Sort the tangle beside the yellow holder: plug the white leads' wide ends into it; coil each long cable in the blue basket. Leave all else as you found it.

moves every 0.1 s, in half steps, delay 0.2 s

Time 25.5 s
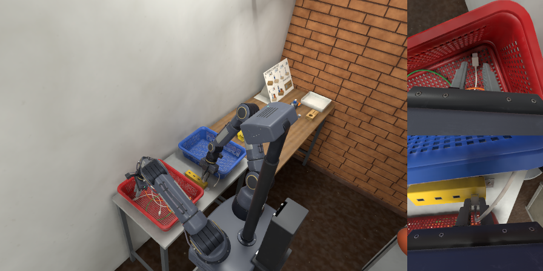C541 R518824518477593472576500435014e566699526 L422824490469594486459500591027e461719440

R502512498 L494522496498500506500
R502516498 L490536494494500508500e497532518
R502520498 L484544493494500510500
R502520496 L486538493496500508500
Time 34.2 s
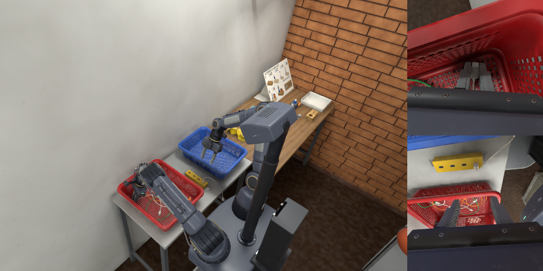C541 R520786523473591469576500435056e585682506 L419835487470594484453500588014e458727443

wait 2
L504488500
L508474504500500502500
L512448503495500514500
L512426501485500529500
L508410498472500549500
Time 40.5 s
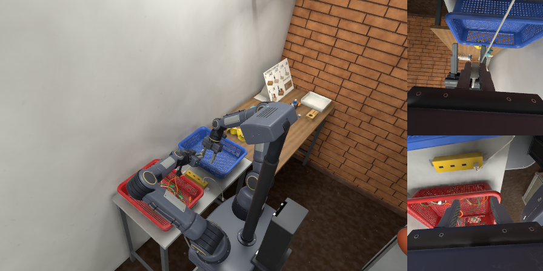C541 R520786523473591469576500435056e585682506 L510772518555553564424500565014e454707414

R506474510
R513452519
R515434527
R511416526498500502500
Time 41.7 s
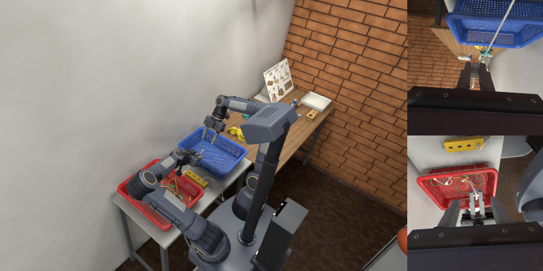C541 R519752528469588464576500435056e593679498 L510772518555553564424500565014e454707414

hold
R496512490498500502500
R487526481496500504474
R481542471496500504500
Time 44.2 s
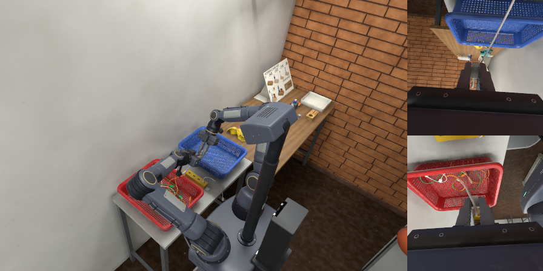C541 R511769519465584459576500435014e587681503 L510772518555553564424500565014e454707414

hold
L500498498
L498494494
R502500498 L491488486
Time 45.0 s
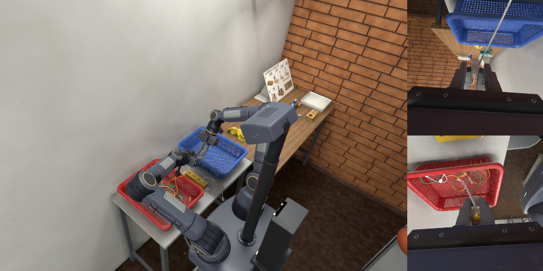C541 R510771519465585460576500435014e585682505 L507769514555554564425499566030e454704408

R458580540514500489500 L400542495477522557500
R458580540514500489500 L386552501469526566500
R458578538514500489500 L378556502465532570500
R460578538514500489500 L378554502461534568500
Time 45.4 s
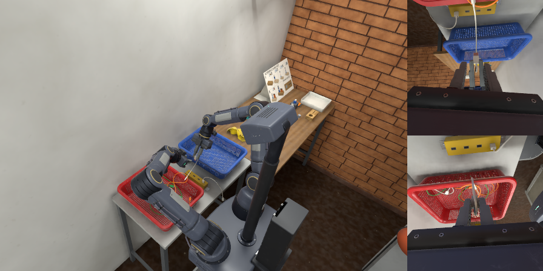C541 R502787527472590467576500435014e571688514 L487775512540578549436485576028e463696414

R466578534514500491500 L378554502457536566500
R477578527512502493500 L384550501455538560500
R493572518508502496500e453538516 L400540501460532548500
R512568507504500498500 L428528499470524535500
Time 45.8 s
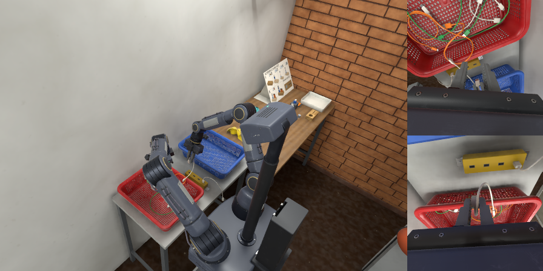C541 R494804535479595476576500435014e556698521 L461787512504599516467486593027e469702433

R518556501 L458518498481516521500
R518540499 L484508499490506510500
R512522497
R504506498
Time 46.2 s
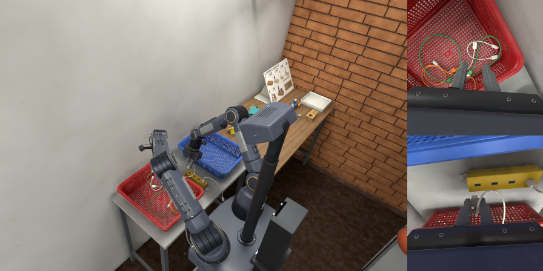C541 R496818538480596478576501435014e552704524 L447792513484599497484500599027e472708442

R500500498
hold
hold
hold
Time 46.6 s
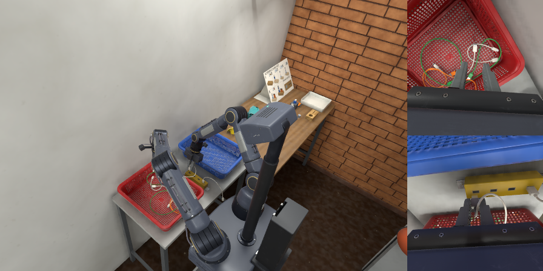C541 R496820537481596478576501435014e552704525 L447792513483598497484500599027e472708442

hold
R502498498
R502500498 L500506498
R502504496 L496522498
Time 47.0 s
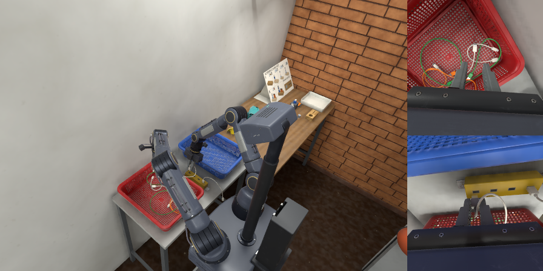C541 R496820537481596478576501435014e552704525 L447792513483598497484500599027e472708442

R502508496 L494546496
R502510496 L492574496
R502512496498500498500 L488590497
R500512496 L488596497
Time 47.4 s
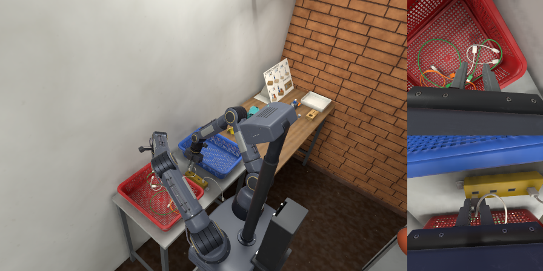C541 R497822537480596478576501435014e552705526 L446800513483598497484500599027e470713444

R500508498500500500500 L490582496502500500500
R502506498 L492564494
R502506498 L496538496
R502506498 L500518498
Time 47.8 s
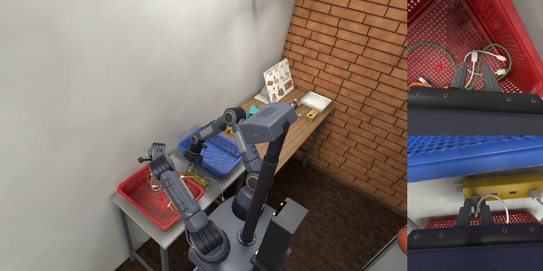C541 R496824537481596477576500435014e551707527 L443819512483599497484500599027e467722448

R502506498
hold
hold
hold
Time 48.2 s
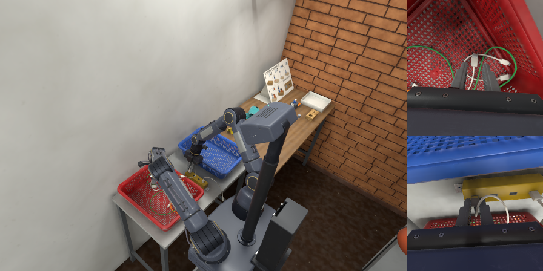C541 R497825537481595477576500435014e551707527 L443823512483598497484500599027e467723449

hold
hold
hold
hold
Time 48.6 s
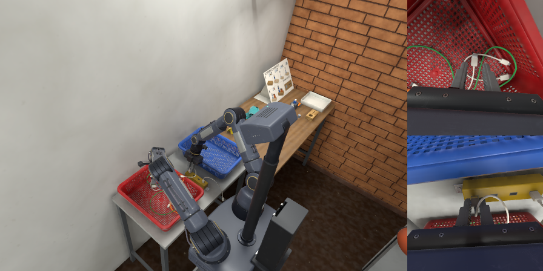C541 R497825537481595477576500435014e551707527 L443823512483598497484500599027e467723449

hold
hold
R502506498 L498508498
R502508498 L496522498
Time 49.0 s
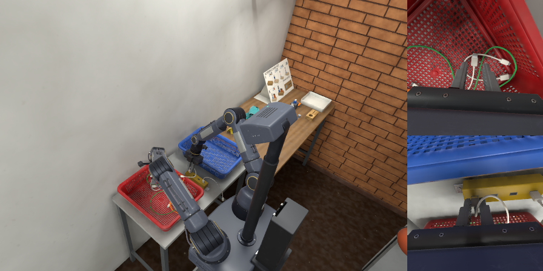C541 R497825537481595477576500435014e551707527 L443823512483598497484500599027e467723449

R502510498 L494538498
R502514498 L494546498
R502516498 L494540496
R502516498 L496526496500498500500
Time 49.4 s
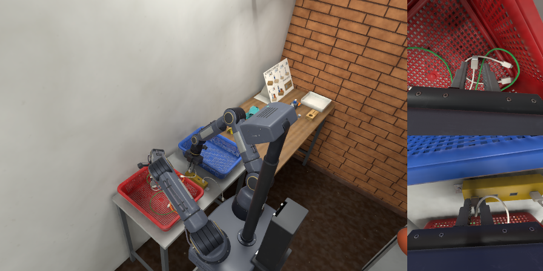C541 R497825537481595477576500435014e551708527 L442829512483599497484500599027e466729451

R502512498 L498514498
L498506500
L498502498
L500500498
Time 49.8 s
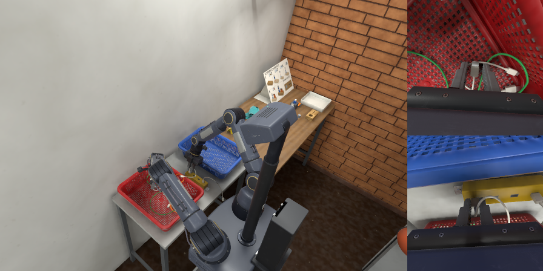C541 R497826537481595477576500435014e551709528 L441835512483599497483500599027e466732452

hold
L502498500500500500490
L502498498500500500473
hold
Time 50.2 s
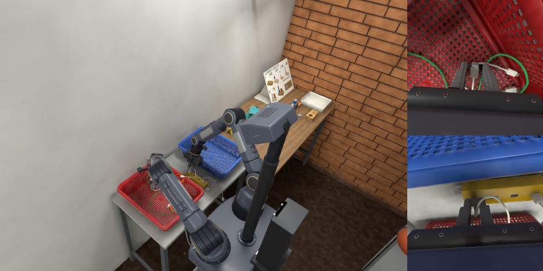C541 R497826537481595477576500435014e551709528 L441835512483599497483500599027e466732452

hold
hold
hold
hold
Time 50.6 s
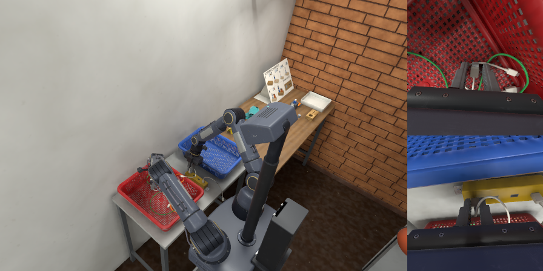C541 R497826537481595477576500435014e551709528 L441835512483599497483500599027e466732452

hold
hold
hold
hold
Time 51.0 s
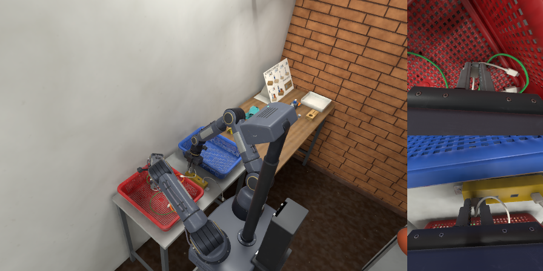C541 R497826537481595477576500435014e551709528 L441835512483599497483500599014e466732452

hold
R502506498
R502500498502500500510
hold
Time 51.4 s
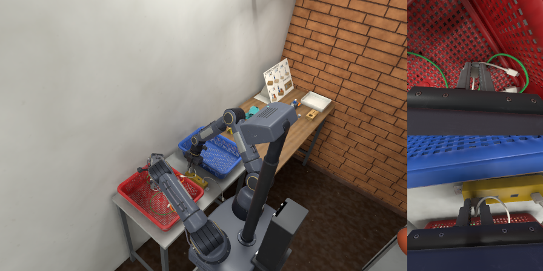C541 R497826537481595477576500435014e551709528 L441835512483599497483500599014e466732452

R502498498 L500498498
hold
hold
R500498498
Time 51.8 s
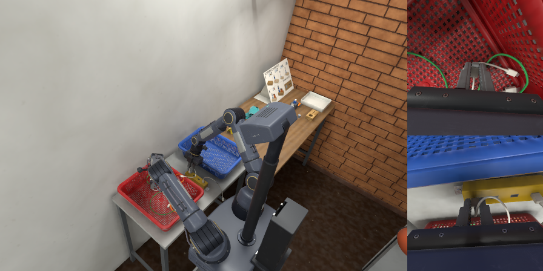C541 R497826537481595477576500435018e551708527 L440835512483599497483500599014e466731452

R500498498 L502498498
R502490500 L504488498
R504476502 L506472498500500504500
R506458504 L506448498499500518500
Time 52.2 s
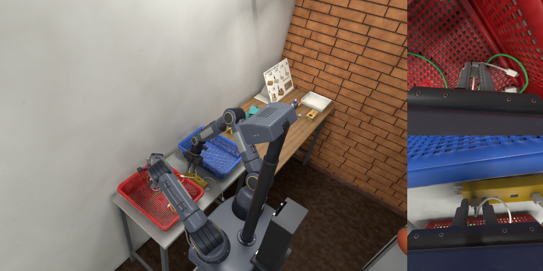C541 R497826537481596477576500435024e551708527 L441835512483599497483500599014e466731452

R506442506 L506426496494500534500
R506422504 L506404492487500561500
R506406500500500500532 L503392488484500583500
R514400493498500502500 L504388492484500589500
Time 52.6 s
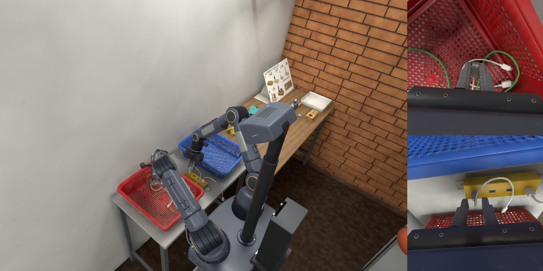C541 R498816538481596478576500435024e556700523 L441822512465593494483500599014e480718455

R521396487494500504500e548450464 L504386496484500589500
R535392480492500506500 L504384498488500579500
R543386474490500506500 L504382500491500564500
R549384472488500509500 L504382498494500536500
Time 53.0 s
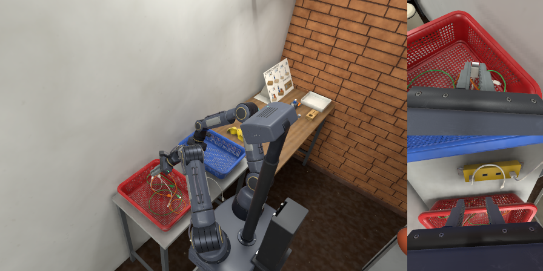C541 R502794537478594475576500435053e568689514 L443798511416552486483500599014e509714463

R549384472488498509500 L502384496497500514500
R549386474488498509500 L504390496502500500500
R543396476488500509500 L512408497510500490500
R533418480492500506500 L534446502526502467500
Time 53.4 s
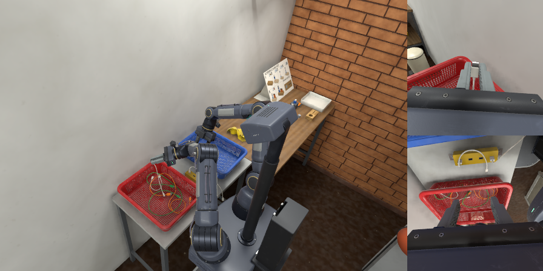C541 R512768531472591468576500435056e585681504 L443772511406531484483499599014e515706457

R521448485494500504500 L560490503544502446500
R510472492 L578516506555500429500
L591530510560500419500
L597530512560498413500
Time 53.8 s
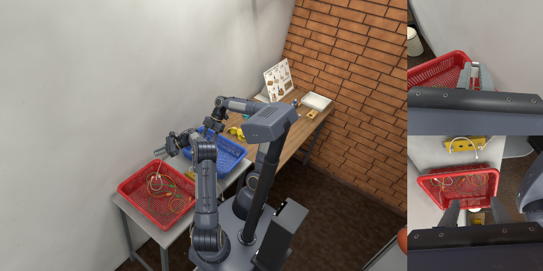C541 R519753528468587463576500435056e592679498 L453764512420560497482481596014e508691442

L601526509558496409500
L603522509554494409500
L601516511550494408500
L595512510544494410500
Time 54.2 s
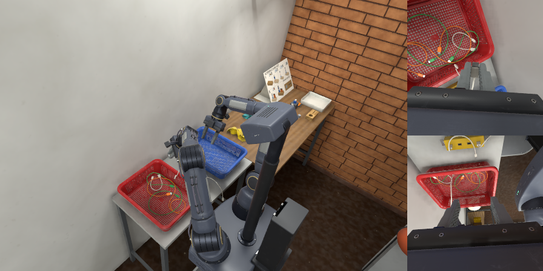C541 R519752528468587463576500435056e592679498 L474770514471591530459460582014e492683423

L590508508540496414500
L590504506538498414500e372572466
L590502506538500408500e353612475
L572498505532500418500e355640483
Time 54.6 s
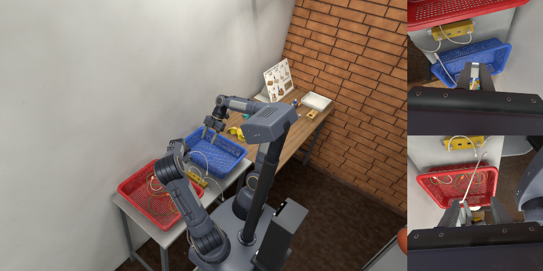C541 R519752528468587463576500435056e592679498 L495772517527577558432472568014e469692414

L550496502523500439500e381644487
L530494499514500465500
L514498497507500484500
hold
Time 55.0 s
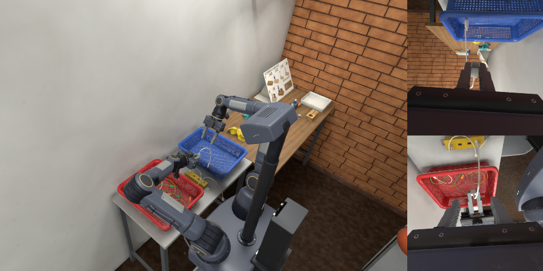C541 R519752528468587463576500435056e592679498 L509772518559541570424498565014e446717411

hold
hold
hold
hold
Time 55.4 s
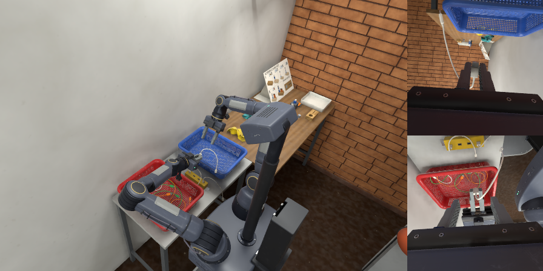C541 R519752528468587463576500435056e592679498 L510772518560537571424500565014e444720411

hold
hold
hold
hold
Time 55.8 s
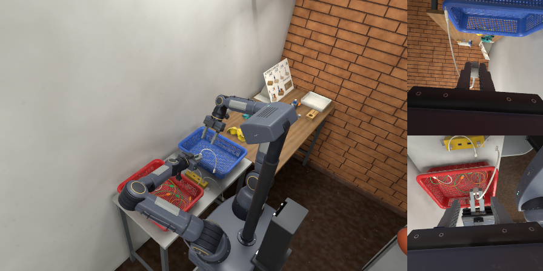C541 R519752528468587463576500435056e592679498 L510772518560537571424500565014e444720411

hold
hold
hold
hold
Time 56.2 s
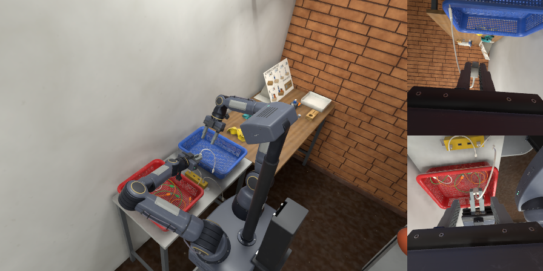C541 R519752528468587463576500435056e592679498 L510772518560537571424500565014e444720411

hold
hold
hold
hold
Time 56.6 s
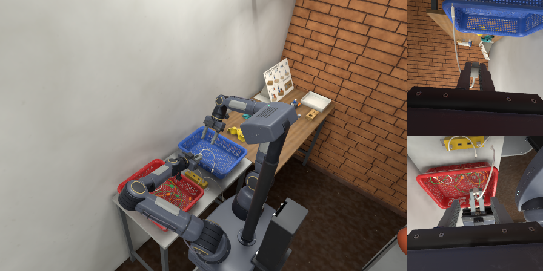C541 R519752528468587463576500435056e592679498 L510772518560537571424500565014e444720411

hold
hold
hold
hold
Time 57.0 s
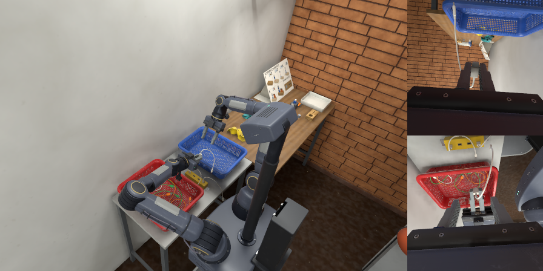C541 R519752528468587463576500435056e592679498 L510772518560537571424500565014e444720411

hold
hold
hold
hold
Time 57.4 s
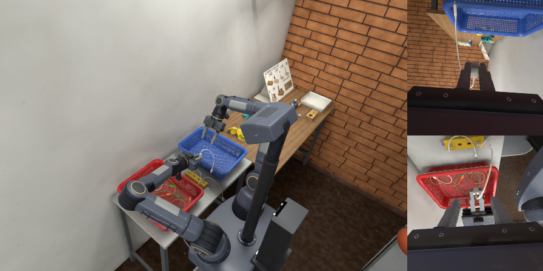C541 R519752528468587463576500435056e592679498 L510772518560537571424500565014e444720411

hold
hold
hold
hold
hold
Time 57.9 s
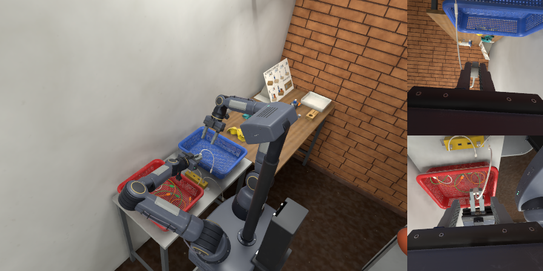C541 R519752528468587463576500435056e592679498 L510772518560537571424500565014e444720411

hold
hold
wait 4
R496512490496500504500
R489528480490500508474
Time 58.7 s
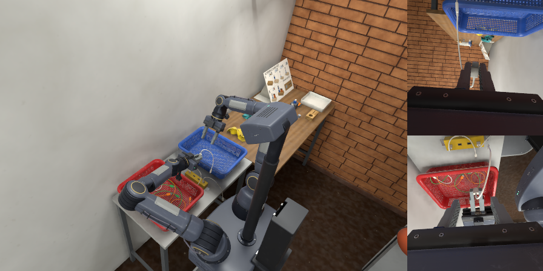C541 R519752528468587463576500435056e592679498 L510772518560537571424500565014e444720411

R481544473487500513500
R477552469485498513500
R478550467490498508500
R481542473496500504500
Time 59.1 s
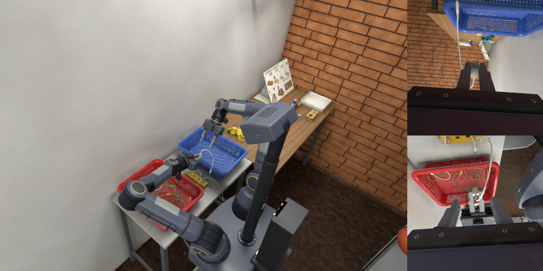C541 R515760524462582456576500435056e589680502 L510772518560537571424500565014e444720411

R485528479
R491520484 L502498498
R496510490
R498504494
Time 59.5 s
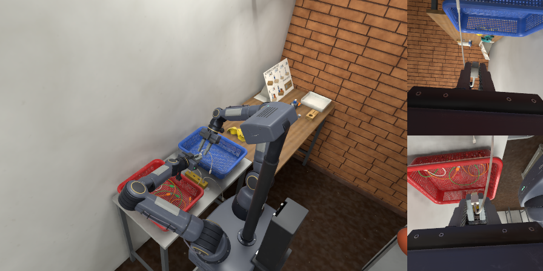C541 R511768519460579453576500436030e587681504 L510772518560537571424500565014e444720411

R498502496
R500500498
hold
R502498498500500500470
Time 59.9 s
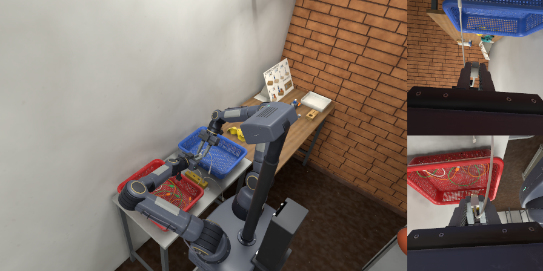C541 R511770518461579453576500436030e586681505 L510772518560537571424500565014e444720411

hold
hold
hold
hold
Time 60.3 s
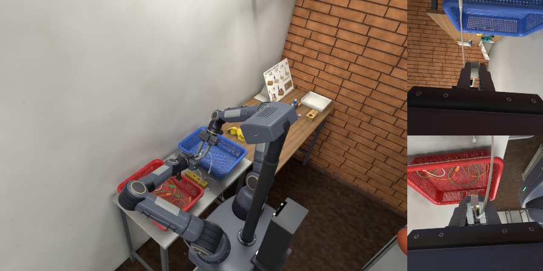C541 R511770518461579453576500436029e586681505 L510772518560537571424500565014e444720411

hold
hold
hold
L500498498500500500516
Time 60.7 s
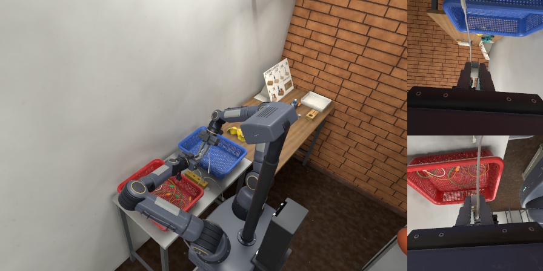C541 R511770518460579453576500436014e586681505 L510772518560537571424500565014e444720411

hold
hold
hold
hold
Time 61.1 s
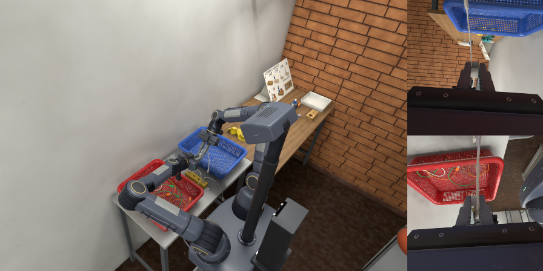C541 R511770518460579453576500436014e586681505 L510772518560537571424500565023e444719411

hold
L498496492
R500500498502500500500 L489490482
R502512498504500498500 L471488471496498502497
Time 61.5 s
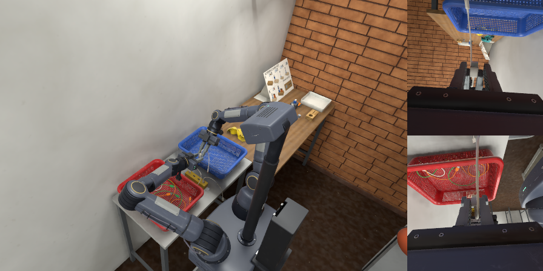C541 R511770518461579453577500436014e586681505 L510772517560537571424500565030e444719410

R502536500508500494500 L448494462488494503500
R502564502513502487500 L422512468474484505500
R502588502521502483500 L397542485458470510500
R504602504523500481500 L380562496449458514500
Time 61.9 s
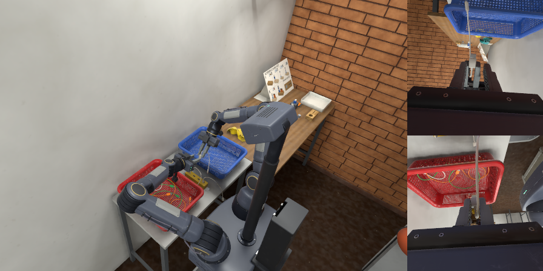C541 R511775519463582456576500435014e583682507 L501771511557543570422503562030e448710402

R506602504523500481500 L370568500447448516500
R504594506521502483500 L370566502453444518500
R502590510519502487500e431526517 L370566500459440522500
R501584514514500491500 L384558499465444522500
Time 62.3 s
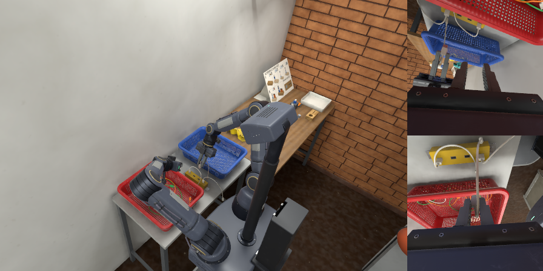C541 R511797519476592471576500435014e572686512 L474784511529572563405512530027e465694413

R501572518506500496500 L416540500479458517500
R501558518 L448524498489474513500
R499540514 L480510497494488506500
R498524508 L496502498
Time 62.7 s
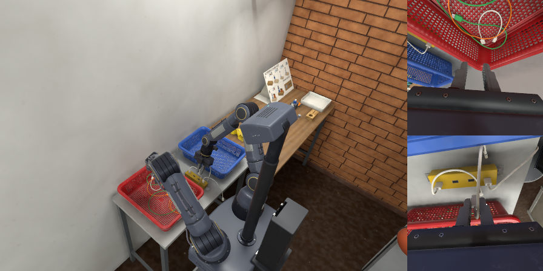C541 R511816523481596478576500435014e561694518 L452795511498586551400502492027e477693427

R500508502
hold
hold
hold
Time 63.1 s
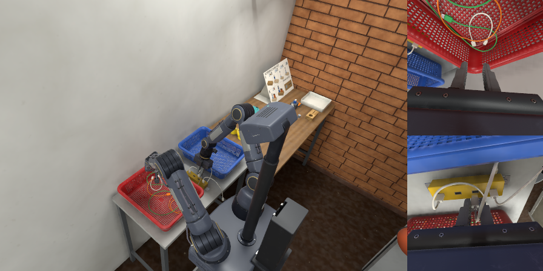C541 R511820525481596478576500435014e559697521 L450796511494587549401500489027e478693429

hold
L502500498
hold
hold
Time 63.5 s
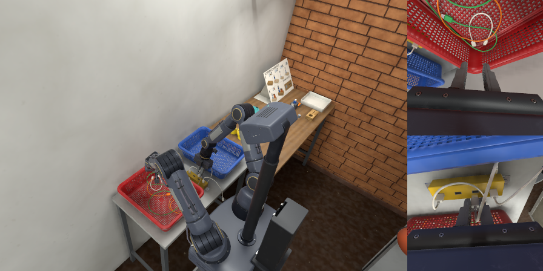C541 R511820525481596478576500435014e559697521 L450796511494587549401500489027e478693429

hold
hold
hold
R500504498 L504514502498502500486
